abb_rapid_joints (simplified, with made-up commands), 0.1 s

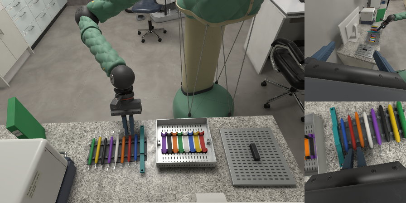R joints -42 60 31 122 45 -59 -146, 535 -664 33, 54 -14 -83, -25 -97 0, 11. L joints 53 26 -23 102 96 -79 131, 810 67 444, 10 -92 -37, -95 2 -31, 110. Torso joints 696. Base. Camera 955 -644 643, -65 13 -75, 28 96 -8
T_ROB_R: MoveAbsJ [-42.4,60.3,31.0,122.0,45.5,-59.4,-146.2], v10, fine, tool0;
T_ROB_R: g_MoveTo 11.0;
T_ROB_L: MoveAbsJ [53.5,26.1,-23.3,101.7,95.7,-79.1,131.3], v10, fine, tool0;
T_ROB_L: g_MoveTo 110.0;
Set_torso [696.1];
Set_base [0.0,0.0,0.0];

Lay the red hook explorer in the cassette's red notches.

T_ROB_R: MoveAbsJ [-42.1,60.5,30.5,121.8,45.2,-59.1,-146.0], v30, fine, tool0;
T_ROB_L: MoveAbsJ [53.4,26.1,-23.2,101.8,95.7,-79.1,131.3], v10, fine, tool0;
